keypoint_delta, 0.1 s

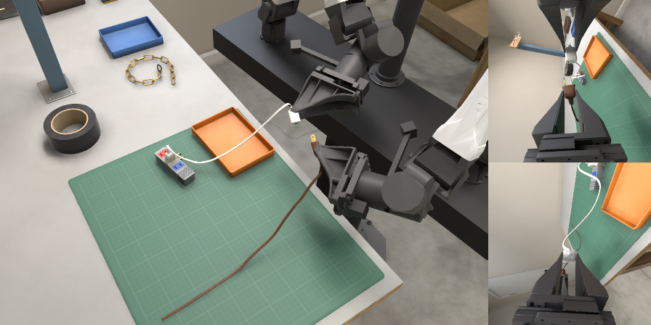R 108 621 641, -57 33 -75, 26 94 21, 24. L 144 616 532, -83 22 51, 34 93 15, 21. Camera 783, 1 77 63, 100 -1 0

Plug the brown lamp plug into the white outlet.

R500499502504509501498490497 L500500501496489498503507501
